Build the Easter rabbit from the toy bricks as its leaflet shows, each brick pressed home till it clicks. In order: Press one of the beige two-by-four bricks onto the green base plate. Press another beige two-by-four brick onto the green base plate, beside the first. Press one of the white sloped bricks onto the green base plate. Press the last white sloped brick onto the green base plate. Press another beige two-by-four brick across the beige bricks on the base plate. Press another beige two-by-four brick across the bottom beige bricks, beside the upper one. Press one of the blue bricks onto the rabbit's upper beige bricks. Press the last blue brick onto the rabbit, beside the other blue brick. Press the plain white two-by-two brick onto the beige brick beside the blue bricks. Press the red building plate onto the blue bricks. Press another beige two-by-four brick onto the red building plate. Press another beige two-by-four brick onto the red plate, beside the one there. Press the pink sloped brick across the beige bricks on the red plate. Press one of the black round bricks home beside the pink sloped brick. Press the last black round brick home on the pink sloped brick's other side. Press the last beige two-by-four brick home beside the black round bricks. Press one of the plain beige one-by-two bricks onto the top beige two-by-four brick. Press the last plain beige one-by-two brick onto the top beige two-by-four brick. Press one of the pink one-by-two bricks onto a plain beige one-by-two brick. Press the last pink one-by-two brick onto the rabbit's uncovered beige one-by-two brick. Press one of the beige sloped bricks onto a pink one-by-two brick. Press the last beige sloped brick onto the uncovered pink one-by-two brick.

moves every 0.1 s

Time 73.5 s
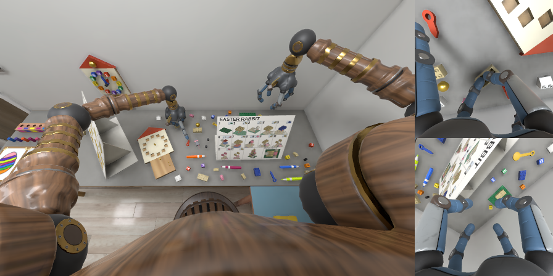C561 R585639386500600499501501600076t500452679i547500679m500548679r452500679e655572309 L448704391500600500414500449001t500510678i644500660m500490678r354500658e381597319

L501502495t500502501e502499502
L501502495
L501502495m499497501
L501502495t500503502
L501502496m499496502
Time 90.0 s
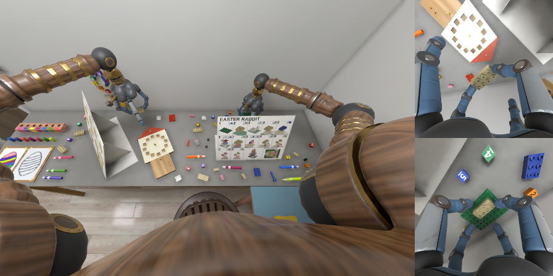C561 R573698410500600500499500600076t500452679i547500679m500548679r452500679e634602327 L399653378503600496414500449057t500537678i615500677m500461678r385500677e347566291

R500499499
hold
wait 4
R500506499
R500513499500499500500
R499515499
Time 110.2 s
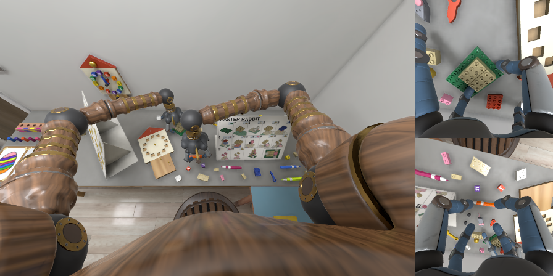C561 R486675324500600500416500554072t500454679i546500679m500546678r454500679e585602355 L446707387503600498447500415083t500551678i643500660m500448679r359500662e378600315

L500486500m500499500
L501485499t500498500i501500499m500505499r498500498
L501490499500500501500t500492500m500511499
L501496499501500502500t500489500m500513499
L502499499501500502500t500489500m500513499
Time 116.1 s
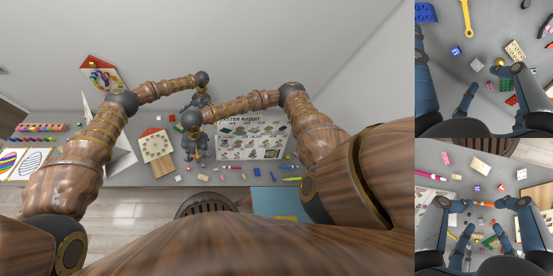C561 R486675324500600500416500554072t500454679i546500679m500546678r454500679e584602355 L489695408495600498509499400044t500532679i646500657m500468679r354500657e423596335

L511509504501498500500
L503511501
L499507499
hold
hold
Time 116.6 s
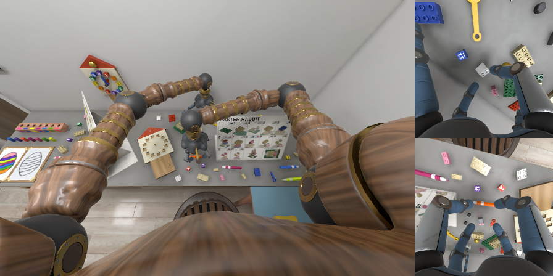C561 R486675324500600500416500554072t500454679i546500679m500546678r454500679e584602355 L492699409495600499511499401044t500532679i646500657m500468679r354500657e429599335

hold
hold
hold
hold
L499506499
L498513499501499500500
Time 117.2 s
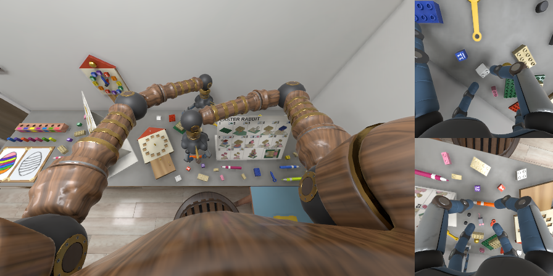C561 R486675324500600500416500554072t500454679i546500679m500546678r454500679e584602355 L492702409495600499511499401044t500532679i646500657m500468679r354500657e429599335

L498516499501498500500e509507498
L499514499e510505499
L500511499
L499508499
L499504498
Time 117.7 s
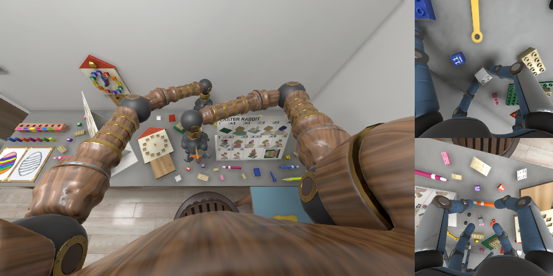C561 R486675324500600500416500554072t500454679i546500679m500546678r454500679e584602355 L492708409495600499512500401044t500532679i646500657m500468679r354500657e432602334

L499501498
hold
Lt500496500m500504500
Lt500491500m500509500
Lt500490500m500510500
Lt500492496i497500503m500512495r503500502
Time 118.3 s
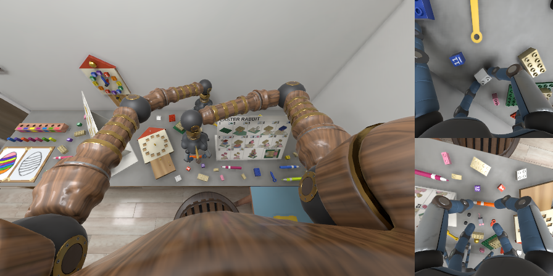C561 R486675324500600500416500554072t500454679i546500679m500546678r454500679e584602355 L492709409495600500512500401030t500524679i646500657m500475680r354500657e432603334

Lt500498499i500500501m500503499r501500500
Lt500488493i496500503m500518490r503500503
Lt500477487i495500505m500531481r505500504
Lt500471482i492500507m500539472r508500506
Li493500506r508500506
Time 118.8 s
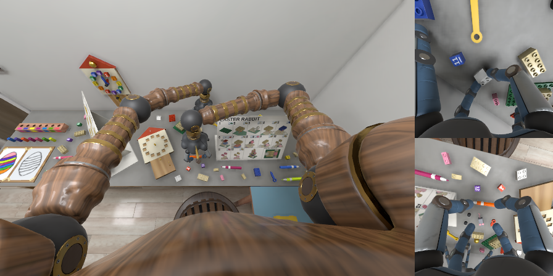C561 R486675324500600500416500554072t500454679i546500679m500546678r454500679e584602355 L492709409495600500512500401025t500522678i639500664m500477678r361500663e432603334

L500500499t500474483i492500506r508500506
L500502499i493500505r508500505
Lr508500505
Li499500500r508500505
Li501500499r508500505
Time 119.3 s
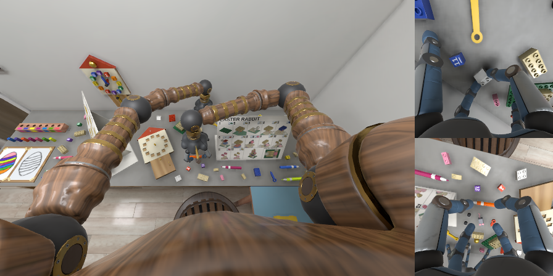C561 R486675324500600500416500554072t500454679i546500679m500546678r454500679e584602355 L492709409495600500512500401024t500521678i627500672m500477678r373500671e432603334

Lr509500505
Lr509500504
hold
hold
L499498499
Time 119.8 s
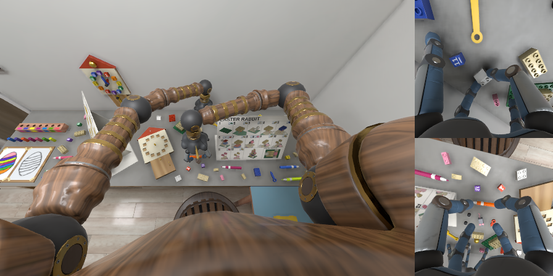C561 R486675324500600500416500554072t500454679i546500679m500546678r454500679e584602355 L492709409495600500512500401024t500521678i625500674m500477678r384500676e432603334

L499496499
L499490498
L499483498
L494478496500498500500
L489478492500495500500
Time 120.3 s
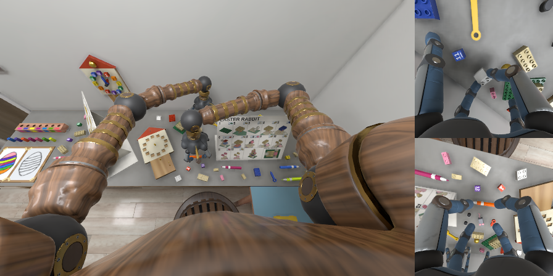C561 R486675324500600500416500554072t500454679i546500679m500546678r454500679e584602355 L490702408495600500514501401024t500521678i625500674m500477678r384500676e428600335

L485483491500490499500e479493500
L483489490499485499500
L482493489499483499500
L482495488499483500500
L482495489499483500500
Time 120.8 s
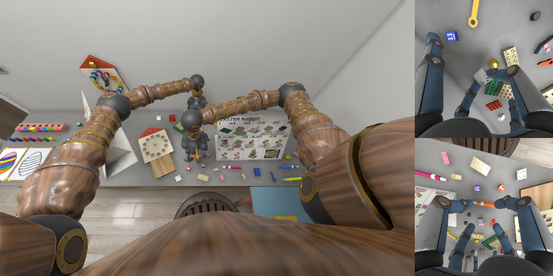C561 R486675324500600500416500554072t500454679i546500679m500546678r454500679e585602355 L481697403496600498543500410024t500521678i625500674m500477678r384500676e414599332

L482496489499483500500e483501495
L482497489499483500500e482500494
L482497489499483500500e484503494
L482498489499483500500e483505492
L482498489499483500500e483506491
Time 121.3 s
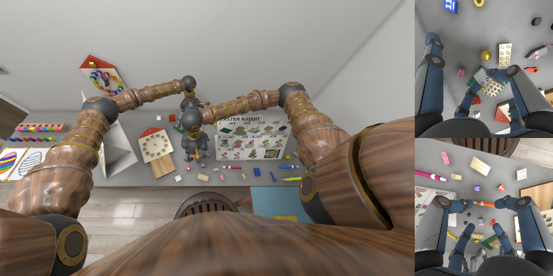C561 R486675324500600500416500554072t500454679i546500679m500546678r454500679e585602355 L472696397498600496570499429024t500521678i625500674m500477678r384500676e403600328

L482498488499483500500e484504492
L483500489499483500500e485504492
L484504490499487500500e487506492
L486507491499492500500e491507493
L492510494e497507495
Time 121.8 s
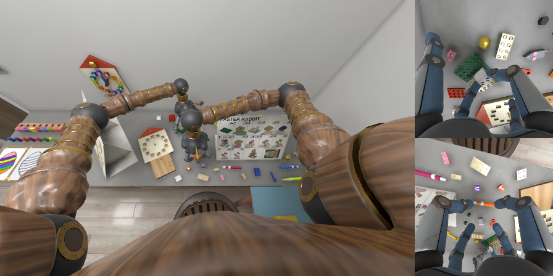C561 R486675324500600500416500554072t500454679i546500679m500546678r454500679e585602355 L464697392499600494585498447024t500521678i625500674m500477678r384500676e393602323

L497511497e503506499
L500506499
L500501499
hold
hold
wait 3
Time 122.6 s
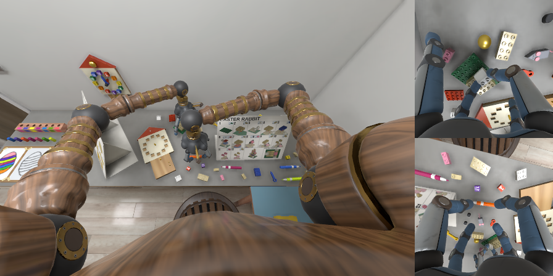C561 R486675324500600500416500554072t500454679i546500679m500546678r454500679e585602355 L463700391499600494585498447024t500521678i625500674m500477678r384500676e393604323

L503494501500501501500
L506490504500502501500
L507494506500503501500
L507501507500504501500
L506504507
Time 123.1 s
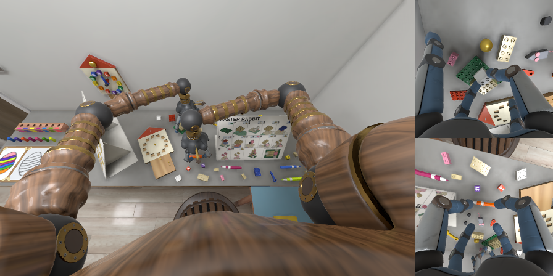C561 R486675324500600500416500554072t500454679i546500679m500546678r454500679e585602355 L465698394497600494583499444024t500521678i625500674m500477678r384500676e398602325

L504505505
hold
L501500500
hold
L500499499
hold
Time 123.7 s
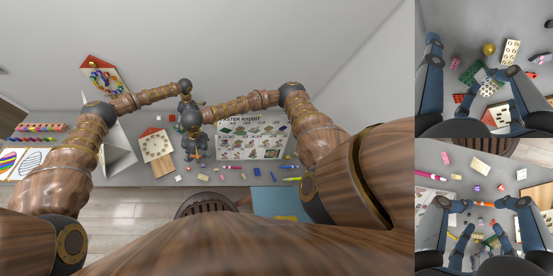C561 R486675324500600500416500554072t500454679i546500679m500546678r454500679e585602355 L467700396497600494582499443024t500521678i625500674m500477678r384500676e400603326

hold
hold
Lt500474484i504500497m502539473r501500501
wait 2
L499503498
L499507498m499539473
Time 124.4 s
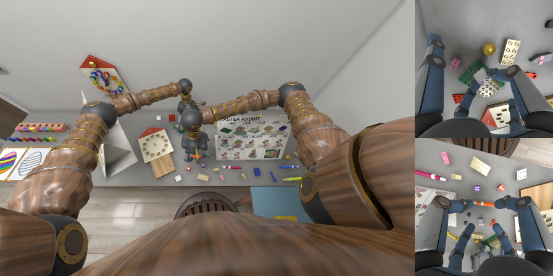C561 R486675324500600500416500554072t500454679i546500679m500546678r454500679e585602355 L466701396497600494582499443024t500522678i623500675m502477678r385500677e400603326

L499509498
L499509498500501500500
L499507497
L499505497
L499503497
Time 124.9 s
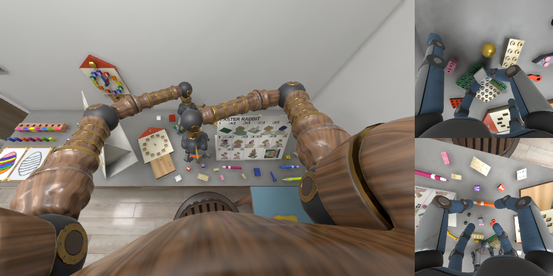C561 R486675324500600500416500554072t500454679i546500679m500546678r454500679e585602355 L466705395497600494582499443024t500522678i623500675m501477678r385500677e401606325

L499502498
L500502499
L500503499e504499501
L500504499
L500506499
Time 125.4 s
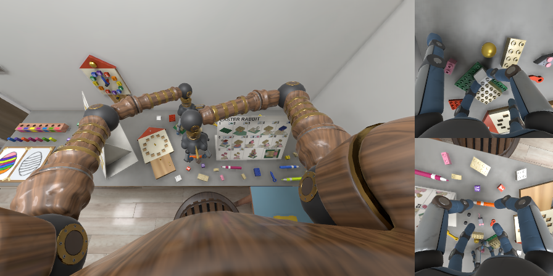C561 R486675324500600500416500554072t500454679i546500679m500546678r454500679e585602355 L466707395497600494582499443024t500521678i623500675m500477678r385500677e401606325

L501506499
L501508500
L501508500
L500508499
hold
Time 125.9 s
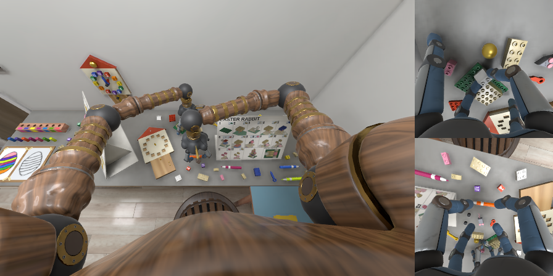C561 R486675325500600500416500554072t500454679i546500679m500546678r454500679e585603356 L466708396497600494582499442024t500522678i623500675m500478677r385500677e402607326

hold
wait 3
L501509499
L501510499
hold
L501511499
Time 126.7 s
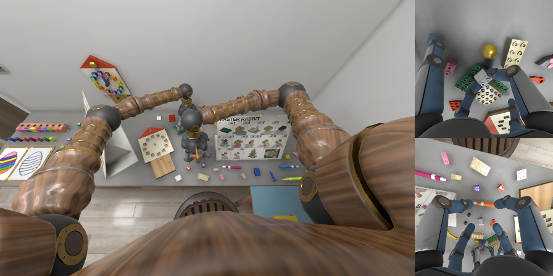C561 R486675325500600500416500554072t500454679i546500679m500546678r454500679e585603356 L466708396497600494582499442024t500522678i623500675m499478677r385500677e402607326

hold
hold
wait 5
L500506499
L500501498
L501500499
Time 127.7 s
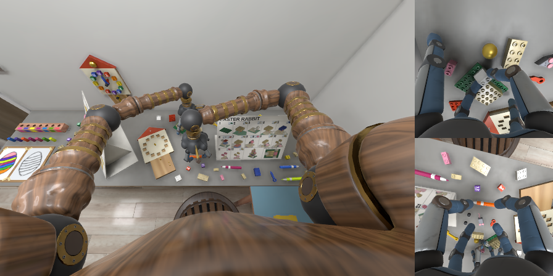C561 R486675325500600500416500554072t500454679i546500679m500546678r454500679e585602355 L466708396497600494582499442024t500522678i623500675m499478678r385500677e402607326

L501499498
L499499494
L497499491500502500500
L495499489500503499500
L495500489500503499500
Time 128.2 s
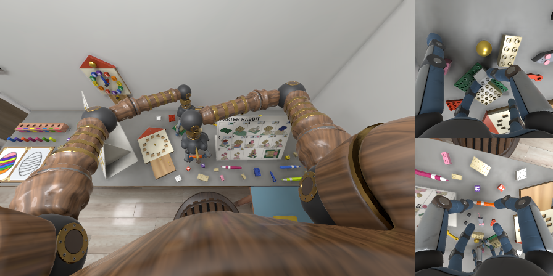C561 R486675324500600500416500554072t500454679i546500679m500546678r454500679e585602355 L465708392497600494580498440024t500522678i623500675m500478678r385500677e398607324

L496500490500503500500e495498499
L496499492500503500500
L498499495
hold
hold
L500500499
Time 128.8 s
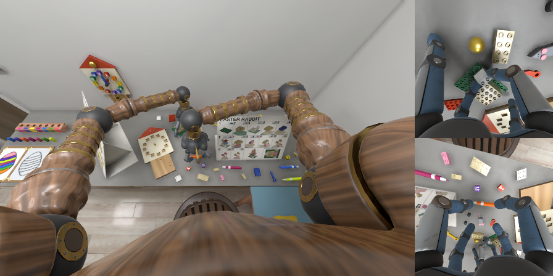C561 R486675324500600500416500554072t500454679i546500679m500546678r454500679e585602355 L464708390497600494578498437024t500522678i623500675m500478678r385500677e395606323

hold
Lt500473482m499538473
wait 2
Lt500486492i503500498m499521488
Lt500500501i501500500m500501500
Lt500501500m500499500
Lt500501499m500498500
Lt500501499m500498500
Lt500502499m500497500r498500499
Lt500504500i504500498m500495501r494500497
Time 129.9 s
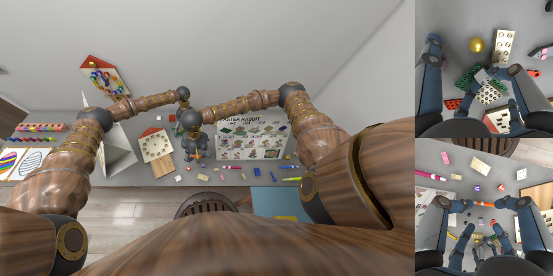C561 R486675324500600500416500554072t500454679i546500679m500546678r454500679e585602355 L464708390497600494578498437030t500526678i623500675m500476677r385500677e395607323

Lm500494501
Lt500502500m500494501
hold
L500495499m500495502
L500488499
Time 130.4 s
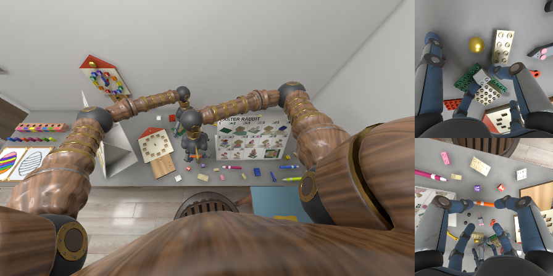C561 R486675324500600500416500554072t500454679i546500679m500546678r454500679e585602355 L464707389497600494578498437039t500529678i625500674m500470678r379500674e395606323

L496481498500499500500t500502501i508500494r488500493
L488477496499498500500t500503501i515500489r482500489
L481477495498494500500i513500491r481500487
L475481494496488500500i511500492r487500491e483492494
L470485492495484500500i512500490r492500494e483494493
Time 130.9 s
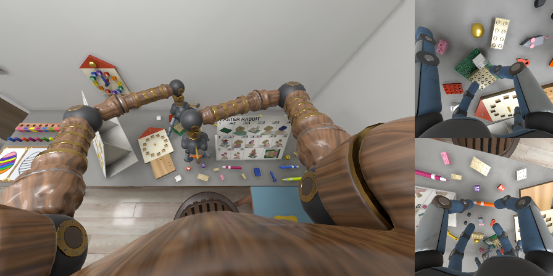C561 R486675324500600500416500554072t500454679i546500679m500546678r454500679e585602355 L456696387498600491584497446043t500531679i636500666m500468679r359500662e387602320

L470488492494483500500r496500496e484497491
L470489492494483501500i505500496r498500498e487500492
L470490492494483501500i505500496e487499492
L470490492494483501500i505500496e487498492
L470490492494484502500i503500497r495500496e489498493
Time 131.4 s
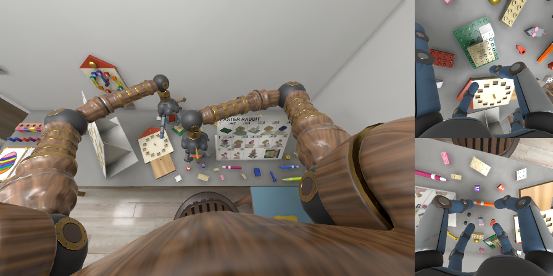C561 R486675324500600500416500554072t500454679i546500679m500546678r454500679e585602355 L439690383502598480597493477043t500532679i644500659m500468679r358500661e377600314

L470491492494484503500e491499494
L470492492493483503500r497500497e491497494
L470492492493484503500
L470492492494484503500
L471494493495487503500
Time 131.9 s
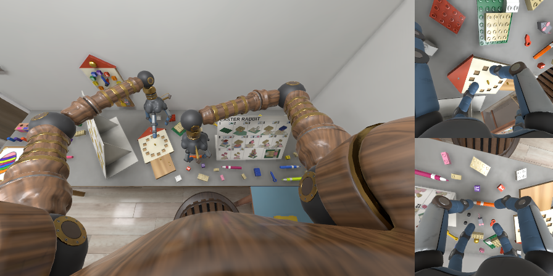C561 R486675324500600500416500554072t500454679i546500679m500546678r454500679e585602355 L422686378506595470599497510043t500532679i646500657m500468679r354500657e370599308

L474497493496491502500
L481502494497495502500e497499497
L491509496e502501501
L499509498
L501504499
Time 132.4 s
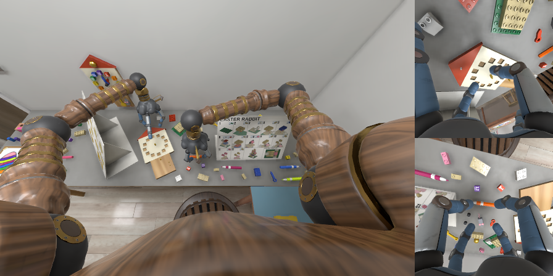C561 R486675324500600500416500554072t500454679i546500679m500546678r454500679e585602355 L414688376507594466598500519043t500532679i646500657m500468679r354500657e368600306

L501500500
hold
hold
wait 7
L501507499
L502515499
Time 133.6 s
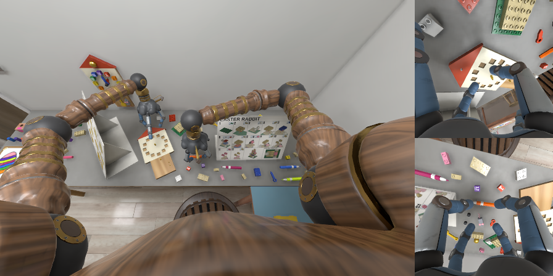C561 R486675324500600500416500554072t500454679i546500679m500546678r454500679e585602355 L414690376506594466598500518043t500532679i646500657m500468679r354500657e368601306

L502518498
L501517498
L500513498
L500508499501500500500
L501504499
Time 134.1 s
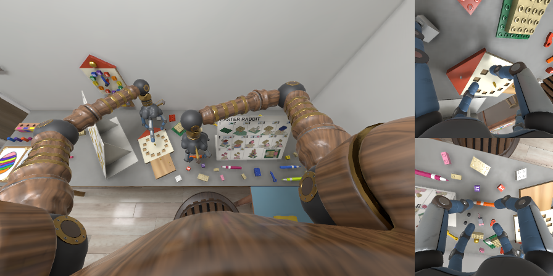C561 R486675324500600500416500554072t500454679i546500679m500546678r454500679e585602355 L414698376506594466598500518043t500532679i646500657m500468679r354500657e370605306

hold
hold
hold
L497500496e502498503
L492500494i499500501e499498500
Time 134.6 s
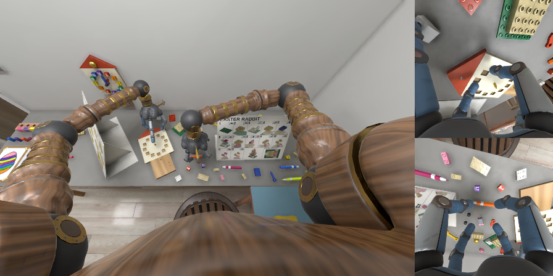C561 R486675324500600500416500554072t500454679i546500679m500546678r454500679e585602355 L413698375506595468598500518043t500532679i647500657m500468679r354500657e369605305

L488500492e497500497
L486500490e495500495
L485499490i497499503
L485499490
L485500490
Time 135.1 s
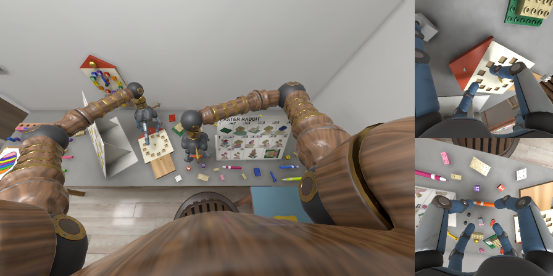C561 R486675324500600500416500554072t500454679i546500679m500546678r454500679e585602355 L406698371506594468598500518043t500532679i647500656m500468679r354500657e364604300

L486500490i498499502
L486500490i497499503
L486500490
L485500490
L485500490i496499503e495497496
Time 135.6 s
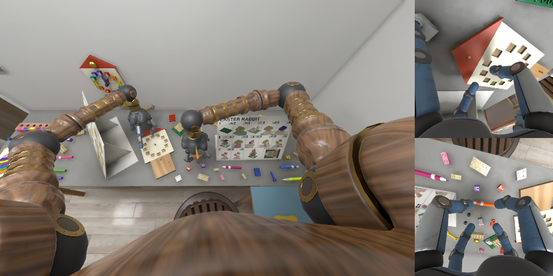C561 R486675324500600500416500554072t500454679i546500679m500546678r454500679e585602355 L398698366506595468598500518043t500532679i647500657m500468679r354500657e359605293

L485500490
L485500490i497499502
L485500490
L486500490i497499503
L486500490i498499502
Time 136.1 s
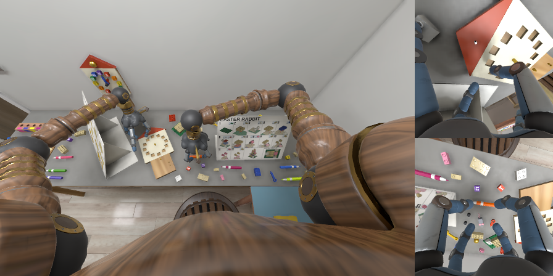C561 R486675324500600500416500554072t500454679i546500679m500546678r454500679e585602355 L389698361506595468598500518043t500532679i646500657m500468679r354500657e354604287

L486500490i496499504
L485500490i497498503
L485500490e497497497
L485500490e497497498
L486499490e497498497
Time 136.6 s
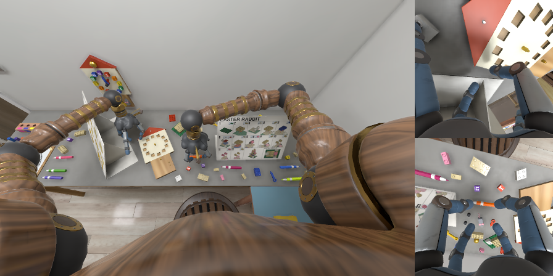C561 R486675324500600500416500554072t500454679i546500679m500546678r454500679e585602355 L381698356506595468598500518043t500532679i646499657m500468679r354500657e350603282

L486500490
L486500490i497500502
L489500491
L491500493i497500502
L495500496i496500503
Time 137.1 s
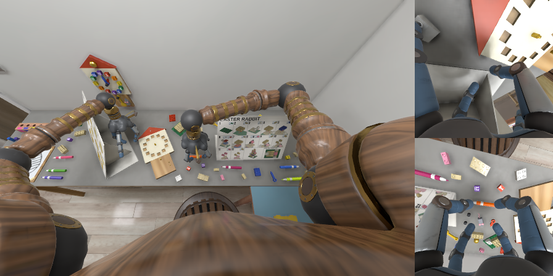C561 R486675325500600500416500554072t500454679i546500679m500546678r454500679e585602355 L374698352506595468598500518043t500532679i646500657m500468679r354500657e347602276

Li497500503
Li498499502
Li497499503
Li496499504
L501498499
L501494499i497499503
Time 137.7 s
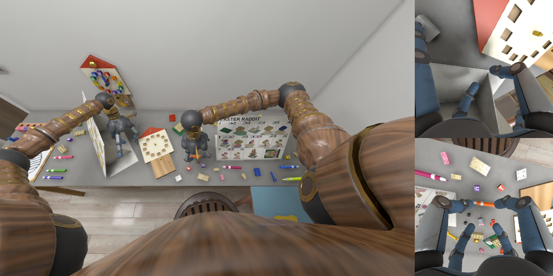C561 R486675325500600500416500554072t500454679i546500679m500546678r454500679e585602355 L373698352506594468598500518043t500532679i645500659m500468679r354500657e347602276

L501489499
L501484500i499500500
L500479505i502500498e500487510
L499478513
L497483526
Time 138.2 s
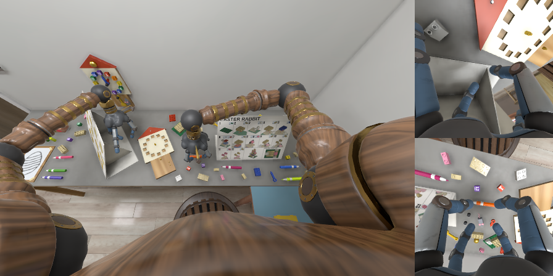C561 R486675325500600500416500554072t500454679i546500679m500546678r454500679e585602356 L373689356506594467598500518044t500532679i645500659m500468679r354500657e346597279

L494489537500500500500i502500499
L494495539504502501500
L495498537508505501500e513495521
L495500532512507502500e506495511
L496502527515508503500
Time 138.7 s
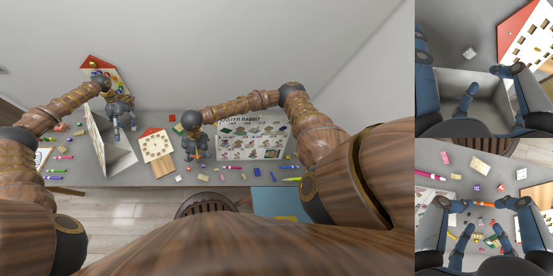C561 R486675324500600500416500554072t500454679i546500679m500546678r454500679e585602355 L368688376503598478599500511044t500532679i645500659m500468679r354500657e352594291

L497507523515509504500
L497513521515509504500
L499518513513507503500
L501520504509505503500e498511490
L501519500506503502500e501510497
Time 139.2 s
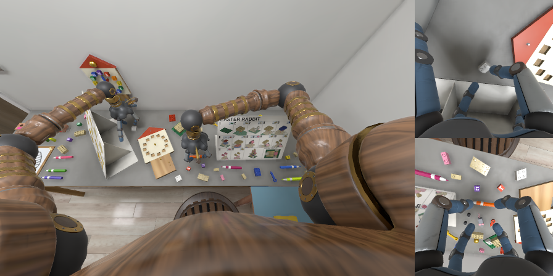C561 R486675324500600500416500554072t500454679i546500679m500546678r454500679e585602355 L367696385495600499600505498044t500532679i645500659m500468679r354500657e351598287

L501514499e503508500
L501507499
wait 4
L501499499
hold
hold
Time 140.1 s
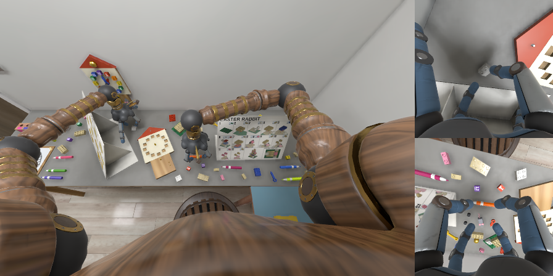C561 R486675324500600500416500554072t500454679i546500679m500546678r454500679e585602355 L367700385495600500600505498044t500532679i645500659m500468679r354500657e351600286

L501505498500501500500
L501512497
L502515498500501500500
L502514499
L501511499
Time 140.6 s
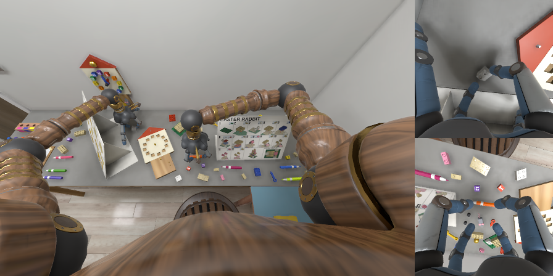C561 R486675324500600500416500554072t500454679i546500679m500546678r454500679e585602355 L367705385495600500600505496044t500532679i645500659m500468679r354500657e353604286

L500508499
L501503499
hold
hold
Lt500497500m500503500
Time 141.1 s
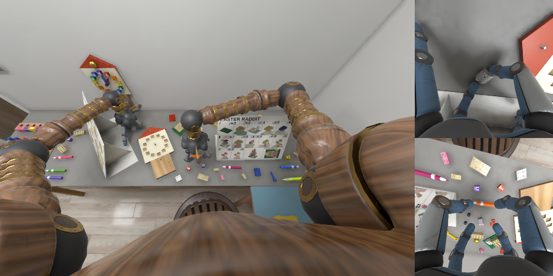C561 R486675324500600500416500554072t500454679i546500679m500546678r454500679e585602355 L367709384495600500600505496043t500531679i645500659m500468679r354500657e354605286

L501499499t500491500m500509500
Lt500488500m500512500
Lt500493497i500501500m500511496r502500502
Lt500484491i497500503m500524486r507500506
Lt500475483i493500506m500536474r507500506
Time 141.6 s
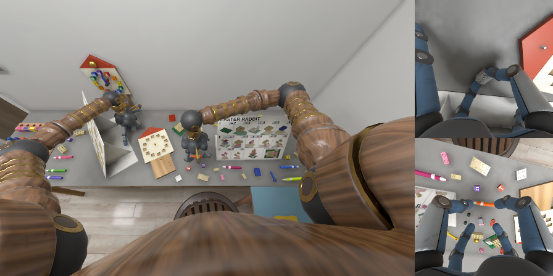C561 R486675324500600500416500554072t500454679i546500679m500546678r454500679e585602355 L367709384495600500600505496026t500523678i643500660m500478678r358500661e354605286

Lt500472482i490500508m500537474r508500506
L501500499i491500507r508500506
L501501499i492500506r508500506
L501501499i493500505r508500505
Lr508500505
